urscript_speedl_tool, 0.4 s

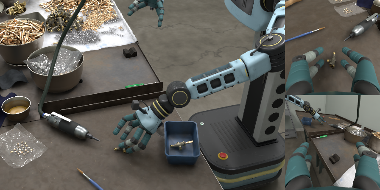R 24 768 1512, -35 27 -90, -93 -21 30, 112, tips 19 -66 131, 19 66 131, -19 66 131, -19 -66 131. L -45 879 901, -73 64 -24, -31 0 95, 44, tips 19 31 131, 19 -30 131, -19 -30 131, -19 30 131. Camera 919, 1 61 79, 100 -1 0

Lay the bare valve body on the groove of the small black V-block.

speedl(in_tool([0.000, 0.000, 0.000, 0.00, 0.00, 0.00]), a=5) # right
rq_move(0) # right
set_thumb([0.000, 0.000, 0.000]) # right
set_index([0.000, 0.000, 0.000]) # right
set_middle([0.000, 0.000, 0.000]) # right
set_ring([0.000, 0.000, 0.000]) # right
speedl(in_tool([-0.013, 0.000, 0.011, 0.00, 0.00, 0.00]), a=5) # left
rq_move(156) # left
set_thumb([0.000, 0.000, 0.000]) # left
set_index([0.000, 0.000, 0.000]) # left
set_middle([0.000, 0.000, 0.000]) # left
set_ring([0.000, 0.000, 0.000]) # left
